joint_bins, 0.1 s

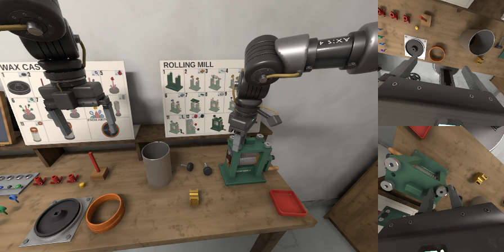R joints 134 25 -121 103 -72 36 -62, 509 -219 186, 0 0 -100, -71 71 0, 34. L joints 148 21 -126 97 -75 51 154, 486 227 292, 0 0 -100, 0 -100 0, 110. Torso joints 599. Base. Camera 140 -9 498, 85 -8 -52, -10 -100 0

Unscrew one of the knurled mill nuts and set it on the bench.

127 129 129 128 127 127 173 79 128 128 128 128 128 128 128 255 128 128 128 128
